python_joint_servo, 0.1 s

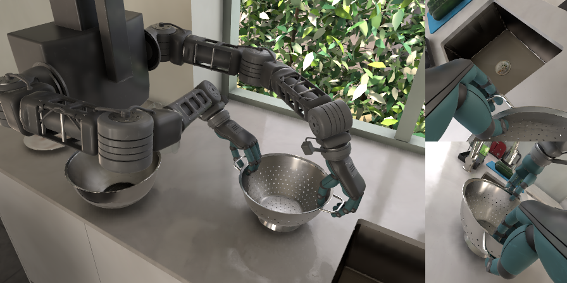R joints 92 4 -102 109 -136 97 -68, 444 105 113, 19 -2 -98, 98 -8 20, 23, tips 16 29 122, 21 68 125, 4 67 125, -13 70 122. L joints 84 14 -82 56 69 -74 38, 693 67 115, -26 1 -97, -96 9 26, 22, tips 15 -24 124, 21 -62 125, 4 -58 123, -13 -61 123. Torso joints 374. Base. Camera 799 -610 712, -46 70 -55, 84 55 0
right.servo_j([1.610, 0.063, -1.772, 1.905, -2.381, 1.693, -1.181])
right.gripper.move(0.023)
right.move_thumb(0.016, 0.029, 0.122)
right.move_index(0.021, 0.068, 0.125)
right.move_middle(0.004, 0.067, 0.125)
right.move_ring(-0.013, 0.070, 0.122)
left.servo_j([1.473, 0.251, -1.435, 0.985, 1.205, -1.293, 0.665])
left.gripper.move(0.022)
left.move_thumb(0.015, -0.024, 0.124)
left.move_index(0.021, -0.062, 0.125)
left.move_middle(0.004, -0.058, 0.123)
left.move_ring(-0.013, -0.061, 0.123)
torso.move(0.374)
base.move(0.000, 0.000, 0.000)

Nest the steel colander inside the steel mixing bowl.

right.servo_j([1.618, 0.067, -1.754, 1.904, -2.357, 1.695, -1.192])
right.gripper.move(0.008)
right.move_thumb(0.019, 0.060, 0.110)
right.move_index(0.020, 0.044, 0.117)
right.move_middle(0.004, 0.055, 0.121)
right.move_ring(-0.012, 0.062, 0.120)
left.servo_j([1.484, 0.250, -1.429, 0.983, 1.206, -1.302, 0.662])
left.gripper.move(0.005)
left.move_thumb(0.020, -0.063, 0.107)
left.move_index(0.020, -0.040, 0.116)
left.move_middle(0.004, -0.053, 0.121)
left.move_ring(-0.012, -0.053, 0.119)
